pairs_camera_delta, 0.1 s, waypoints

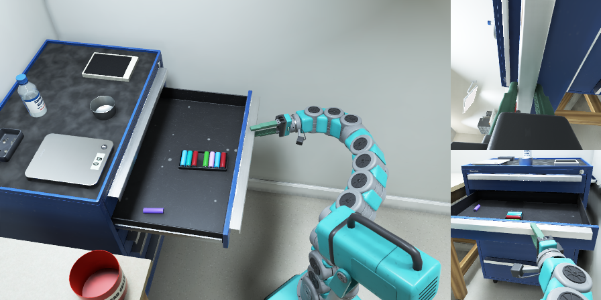R 101 -67 1474, -97 20 -16, 0 63 78, 24. Camera 1926, 0 -63 -78

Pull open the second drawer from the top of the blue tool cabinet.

position x=+4 y=+0 z=+0 rotation rx=-0.1 ry=+0.3 rz=-0.2 grip=-15
